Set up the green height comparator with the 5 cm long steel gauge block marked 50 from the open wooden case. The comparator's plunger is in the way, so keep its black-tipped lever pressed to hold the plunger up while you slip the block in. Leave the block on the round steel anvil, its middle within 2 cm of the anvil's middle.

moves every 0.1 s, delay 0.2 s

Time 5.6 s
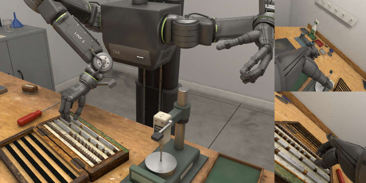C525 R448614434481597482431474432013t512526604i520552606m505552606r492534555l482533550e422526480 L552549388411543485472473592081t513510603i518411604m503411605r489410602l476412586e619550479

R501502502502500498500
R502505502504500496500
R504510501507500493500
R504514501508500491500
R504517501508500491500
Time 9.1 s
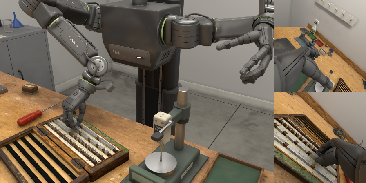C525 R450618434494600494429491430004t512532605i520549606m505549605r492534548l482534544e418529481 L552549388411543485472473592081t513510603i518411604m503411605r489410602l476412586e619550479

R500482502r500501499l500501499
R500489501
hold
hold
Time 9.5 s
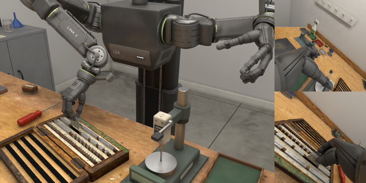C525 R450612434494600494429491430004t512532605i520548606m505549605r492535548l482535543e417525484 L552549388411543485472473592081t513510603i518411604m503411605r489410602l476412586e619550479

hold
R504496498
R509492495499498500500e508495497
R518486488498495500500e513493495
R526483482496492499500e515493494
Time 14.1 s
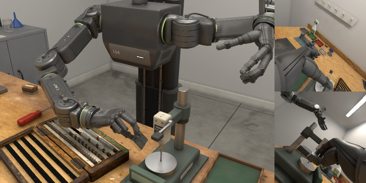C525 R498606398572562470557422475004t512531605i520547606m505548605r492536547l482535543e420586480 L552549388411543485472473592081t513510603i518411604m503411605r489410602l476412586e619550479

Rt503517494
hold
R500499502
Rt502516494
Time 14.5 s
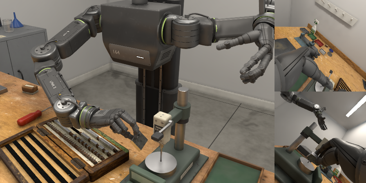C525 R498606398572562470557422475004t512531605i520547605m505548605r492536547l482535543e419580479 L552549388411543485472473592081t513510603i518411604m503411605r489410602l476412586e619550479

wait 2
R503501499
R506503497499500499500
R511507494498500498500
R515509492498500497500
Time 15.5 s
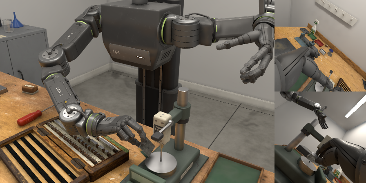C525 R505611394574559469554419477004t512531605i520547605m505548605r492536547l482535543e428584476 L552549388411543485472473592081t513510603i518411604m503411605r489410602l476412586e619550479

R503505500
R502503500
R501501501
hold
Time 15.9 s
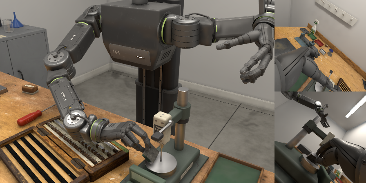C525 R506613393574559468555419477004t512531605i520547605m505548605r492536547l482535543e431585475 L551549388411543485472473592081t513510603i518411604m503411605r489410602l476412586e619550479

hold
hold
R499500502t501508498i499496499m500496498
R499501502t499500500i500499500m500499500
R500503502501500501500t500499500i500501500m500501500
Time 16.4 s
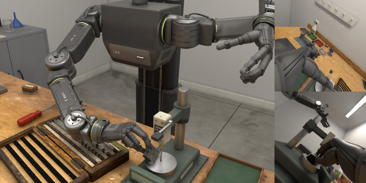C525 R506613393574559468555419477004t512531605i520548606m505548605r492536547l482535543e431586475 L552549388411543485472473592081t513510603i518411604m503411605r489410602l476412586e619550479

R500505501501500502500t500499500i500502500m500502500
R500505501501500503500t500499500i500503500m500503500
R499505502501500503500t500498500i500503500m500503500
R500504502t501492499i500508500m500508500r500499503l500499503
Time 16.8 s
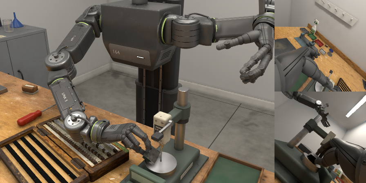C525 R506615393573561469556421476009t512528605i520549606m505550605r492536547l482535543e432586475 L552549388411543485472473592081t513510603i518411604m503411605r489410602l476412586e619550479

R499504502501500502500t501490498i500508499m500508500
Rt501491498i500507500r500498506l500498505
R498500503t500496499
R495497505500500501500t500500501r500500503l500500503
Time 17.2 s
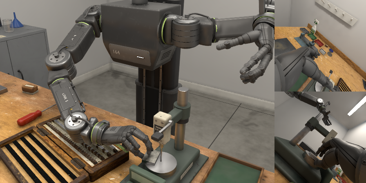C525 R505616393572563470558422475026t513519604i520557605m505558605r492535550l481534546e432585475 L552549388411543485472473592081t513510603i518411604m503411605r489410602l476412586e619550479

R492494508t500502501r500500502l501500501e487499505
R488488510500500502500r500500503l501500502e481495505
R488483511r500500502
R490480510t500501500r500500501
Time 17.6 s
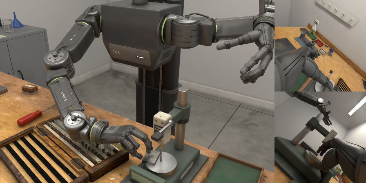C525 R503615395571564470559423475027t513519605i520559606m505558605r492534554l482533549e428585476 L552549388411543486472473592081t513510603i518411604m503411605r489410602l476412586e619550479

R493482508501500501500
R496488506
hold
hold
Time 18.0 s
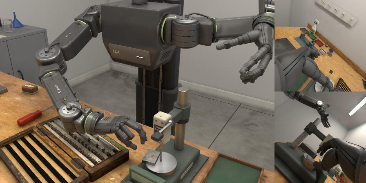C525 R500609397570565470560424475026t513520605i520559606m505558605r492534555l482533550e421581477 L551549388411543486472473592081t513510603i518411604m503411605r489410602l476412586e619550479

hold
R498500500499502500500t500498500i500502500m500502500
R497500500499505501500t500492500i500508500m500508500
R495500498498509502500t500487500i500513500m500513500
R493501497498513503500t500483500i500517500m500517500
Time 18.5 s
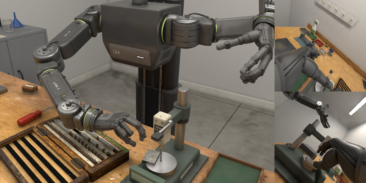C525 R500609397569565469560424474028t513519605i520560606m505559605r492534555l482533550e420581478 L552549388411543485472473592081t513510603i518411604m503411605r489410602l476412586e619550479

R491502495496516503500t500481500i500518500m500518500
R490502493495518504500t500484500i500515500m500515500
R492503488493518506500
R495505483493517507500
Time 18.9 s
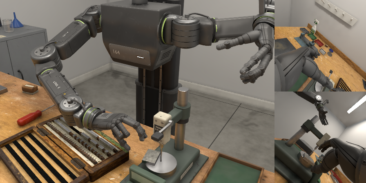C525 R497610395560566455557425466073t513497605i520583606m506581606r492534555l482533550e417583481 L552549388411543486472473592081t513510603i518411604m503411605r489410602l476412586e619550479

R500506476492514509500
R504507473493510509500
R506506476494507508500
R506505482496504505500
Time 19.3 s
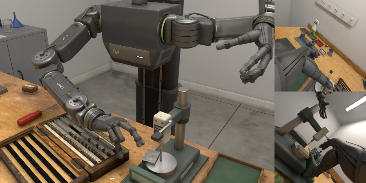C525 R496612388546567441558427463079t513493604i520584606m506585605r492534555l482533550e420587481 L551549388411543485472473592081t513510603i518411604m503411605r489410602l476412586e619550479

R503502490498502503500
hold
hold
hold
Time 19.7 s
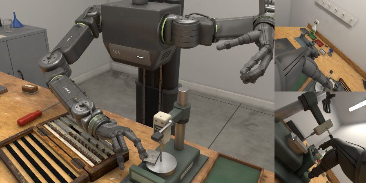C525 R497614381539567437560429463079t513493604i520584606m506585605r492534555l482533550e426588478 L552549388411543485472473592081t513510603i518411604m503411605r489410602l476412586e619550479

hold
Rt511493498i498509497m498509499
Rt519485493i499509496m498518495
Rt519481490i500508497m498519495
R500499502t518485490i501508497m499518493
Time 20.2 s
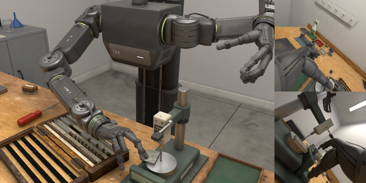C525 R497614381539567437560429463081t525484601i519590604m504597603r492534555l482533550e426588478 L552549388411543485472473592081t513510603i518411604m503411605r489410602l476412586e619550479

Rt517492491i501508496m500517491
Rt518497492i501508496m500514492
Rt519497490i501509495m500510494
Rt518500489i501510493m500507496
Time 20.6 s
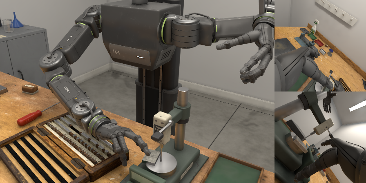C525 R497614381539567437560429463081t547476591i520598600m503617594r492534555l482533550e426588478 L552549388411543485472473592081t513510603i518411604m503411605r489410602l476412586e619550479

Rt518501489i501509494m500505497
Rt515500489i501508494m500505497
Rt511501492i501511491m500505497
Ri501509492m500505496
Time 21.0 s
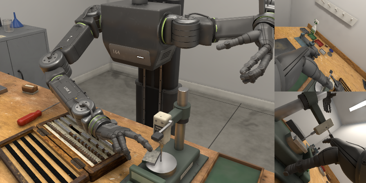C525 R497614381539567437560429463081t567478581i521608593m503623590r492534555l482533550e426588478 L552549388411543485472473592081t513510603i518411604m503411605r489410602l476412586e619550479

Ri501508492
Ri501505494m500502498
R501499501i501504495
R502498500i501504495
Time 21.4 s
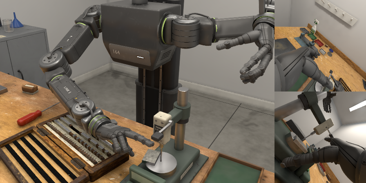C525 R497614381539567437560429463081t573481578i522618585m503628586r492534555l482533550e426588478 L552549388411543485472473592081t513510603i518411604m503411605r489410602l476412586e619550479

R503497500500501499500t500497498i500504495
R505497499
R506497499500501498500
R506496498500501498500
R506496498500501498500
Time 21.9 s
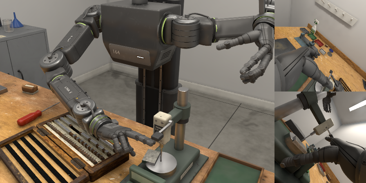C525 R499613381539567436560429462081t573481578i522620582m503629586r492534555l482533550e427588478 L552549388411543485472473592081t513510603i518411604m503411605r489410602l476412586e619550479

R506495499499500498500
R506494499498499497500
R505493499496497496500
R504492499495495495500
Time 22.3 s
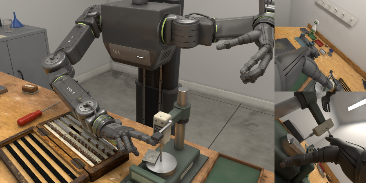C525 R501612380541565436557427463081t573481578i522620582m503629586r492534555l482533550e429589477 L552549388411543485472473592081t513510603i518411604m503411605r489410602l476412586e619550479

R504491500494494495500
R504490500494494495500m500501499
R504489500494494495500m501503496
R503490501494493496500m501504494
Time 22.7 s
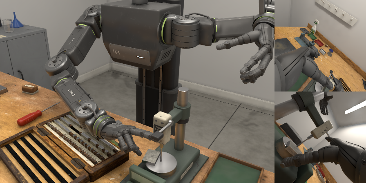C525 R503609379547560435555423469081t573481577i522620582m503627588r492534555l482533550e432591477 L552549388411543485472473592081t513510603i518411604m503411605r489410602l476412586e619550479

R503491501494493495500m502506491
R503491501494494496500m502507490
R502492501494495496500m503508489
R501492501495496497500m502504495e508496495
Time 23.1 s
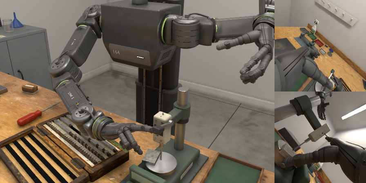C525 R504606378556553436553418479081t573481577i522621582m504628585r492534555l482533550e436592476 L552549388411543485472473592081t513510603i518411604m503411605r489410602l476412586e619550479

R501493502496496497500m501499502e507495495
R501494502497497497500m499495508e505494495
R500496502498498498500m497495508
Rm495494507
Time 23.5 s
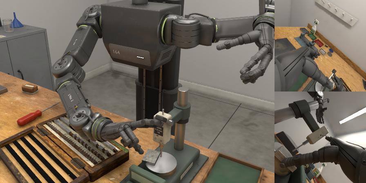C525 R505604378561547436551415486081t573481577i522621581m506629584r492534555l482533550e438590475 L552549388411543485472473592081t513510603i518411604m503411605r489410602l476412586e619550479

Rm497499501
R500499501m500502497
Rm502504495
hold
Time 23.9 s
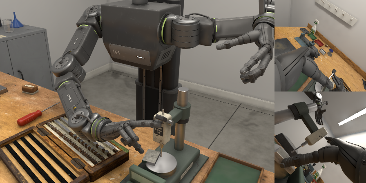C525 R505603378562546436550414487081t573480577i522621581m501625590r492534555l482533550e438590475 L552549388411543485472473592081t513510603i518411604m503411605r489410602l476412586e619550479

Rm501502498
hold
Rm501502498
R500498503m501502497
Rm502503496
hold
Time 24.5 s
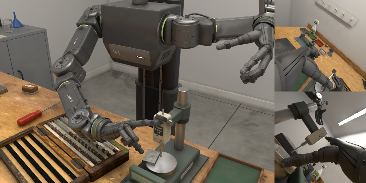C525 R505603378562546436550414487081t573480577i522621581m503628587r492534555l482533550e438590475 L552549388411543485472473592081t513510603i518411604m503411605r489410602l476412586e619550479

Rm502505494
Rm503505494
Rm503505493
hold
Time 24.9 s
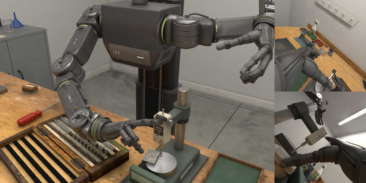C525 R505603378562546436550414487081t573480577i522621581m504629586r492534555l482533550e438590475 L552549388411543486472473592081t513510603i518411604m503411605r489410602l476412586e619550479

Rm502503496
Rm501502498
Rm500500501
R501498501498500499500m498499501
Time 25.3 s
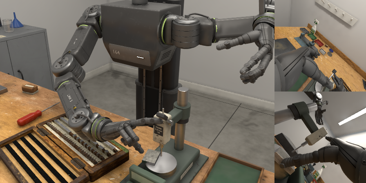C525 R505603378562546436550414487081t573480577i522621581m505630584r492534555l482533550e438590475 L552549388411543485472473592081t513510603i518411604m503411605r489410602l476412586e619550479

R502497500497501498500m497498502
R504497499496504495500m497498502e510505500
R506497497495507493500m499499501e513510502
R506498497495508492500m501500500e515512503
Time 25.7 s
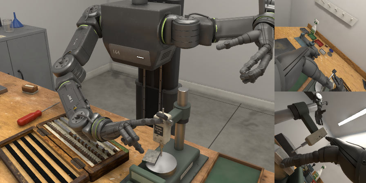C525 R506602378562543434548413489081t573480577i522621581m502628586r492534555l482533550e439591475 L552549388411543485472473592081t513510603i518411604m503411605r489410602l476412586e619550479

R505498497495508492500t499497498e515512503
R502499498498506494500t499496498i501503495m501501499e510507502
R499500499502504496500t498496499i502505493m501502498
R496501500505503498500m501502498
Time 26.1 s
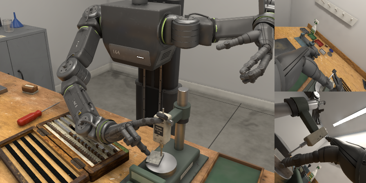C525 R507602376560534427539408489081t573478575i522621581m503628587r492534555l482533550e443595476 L551549388411543485472473592081t513510603i518411604m503411605r489410602l476412586e619550479

R494501500506502498500i501505493
Rt500498499i500499500m500499500e495496499
R497500501502500499500i499497505m500499501
Rt500499498
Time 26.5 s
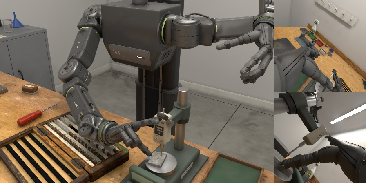C525 R506602376559537428536408483081t572479577i524626574m504630585r492534555l482533550e442595477 L552549388411543485472473592081t513510603i518411604m503411605r489410602l476412586e619550479

Ri499498502
Ri499498502
hold
R496496506502500499500i500499501
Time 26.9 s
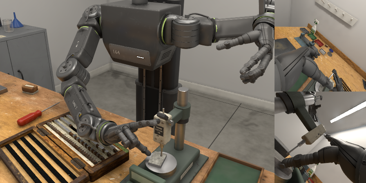C525 R506603375559537428536408482081t572478575i523621580m504629586r492534555l482533550e441594476 L552549388411543485472473592081t513510603i518411604m503411605r489410602l476412586e619550479

R492492511503501498500
R489484521507501498500e465503512
R489476530510501498500
R497470536515500501500
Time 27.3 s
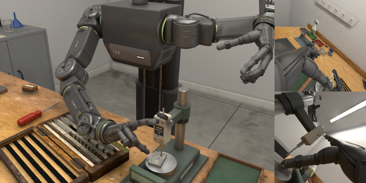C525 R504601377559538429535408480081t572478575i522620581m504629586r492534555l482533550e436595478 L552549388411543486472473592081t513510603i518411604m503411605r489410602l476412586e619550479

R507467536518500505500
R517469530519499509500
R522474523519497511500
R521481515519496511500
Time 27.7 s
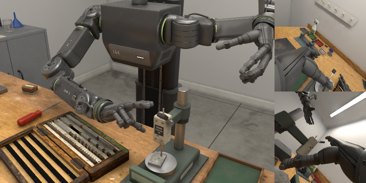C525 R504592388557552436537414463081t572478575i523620581m504629586r492534555l482533550e422591482 L551549388411543486472473592081t513510603i518411604m503411605r489410602l476412586e619550479

R516487509518496510500
R510494505515496508500
R504499503510497506500
R499505500
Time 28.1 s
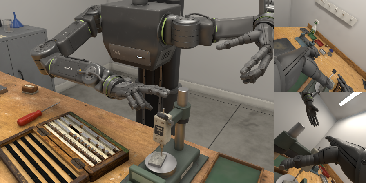C525 R511587394551572453549431447081t572478575i523620581m504629586r492534555l482533550e420570475 L552549388411543485472473592081t513510603i518411604m503411605r489410602l476412586e619550479

R495510497502499502500
R491514492
R487516488
R486517486
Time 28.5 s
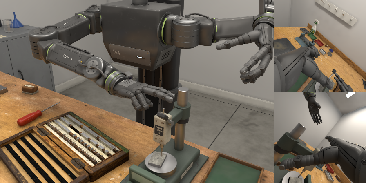C525 R509590393549576458553436444081t572478575i523620581m504629586r492534555l482533550e421563474 L552549388411543485472473592081t513510603i518411604m503411605r489410602l476412586e619550479

R486518487
R487519489
R489520492m499500500
R492517495m498499500
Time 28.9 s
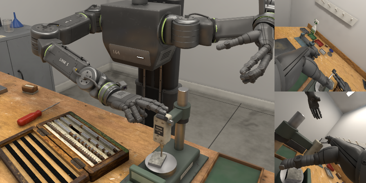C525 R505596387549576458553436445081t572478575i523620581m505629585r492534555l482533550e423561472 L552549388411543485472473592081t513510603i518411604m503411605r489410602l476412586e619550479

R494513498m497498501
R496507500m496497503
Rm497497504
R499500502m498495506
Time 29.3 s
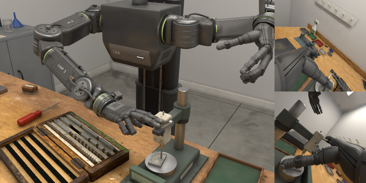C525 R503601386549576458553435445081t572478575i523620581m503629584r492534555l482533550e424562472 L552549388411543485472473592081t513510603i518411604m503411605r489410602l476412586e619550479

Rm500495507
Rm502496505
Rm505498502
Rm506501498
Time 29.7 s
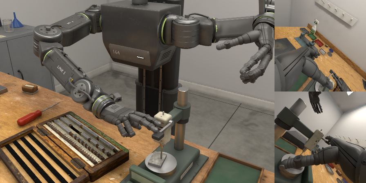C525 R502602386549576458553435445081t572478575i523620581m502626589r492534555l482533550e424563472 L552549388411543485472473592081t513510603i518411604m503411605r489410602l476412586e619550479

Rm506504494
R500497502m504507491
R499494503m498504496
R497489508m496500500
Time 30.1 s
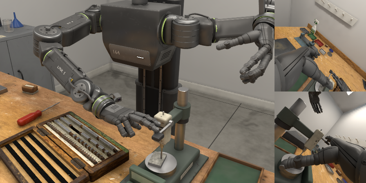C525 R502602386549576458553436445081t572478575i523620581m508628586r492534555l482533550e424563472 L552549388411543485472473592081t513510603i518411604m503411605r489410602l476412586e619550479

R494486515500501500500m496497503
R491484525
R488483533m499499501
R486484538
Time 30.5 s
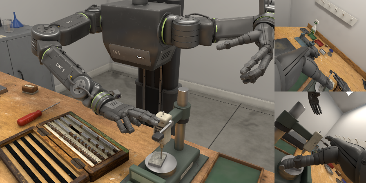C525 R501598389548576458552436444081t572478575i523620581m505629585r492534555l482533550e419563475 L552549388411543486472473592081t513510603i518411604m503411605r489410602l476412586e619550479

R486486539
R489489532
R492493524
R496496514
